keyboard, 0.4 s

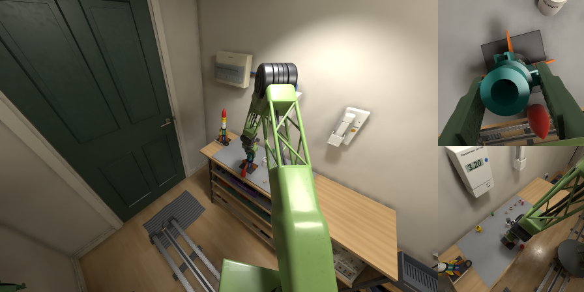R 251 784 853, 23 94 25, 74 0 -67, 54. Base. Camera 931, 0 63 78, 100 0 0

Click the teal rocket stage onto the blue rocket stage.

> f11 x10
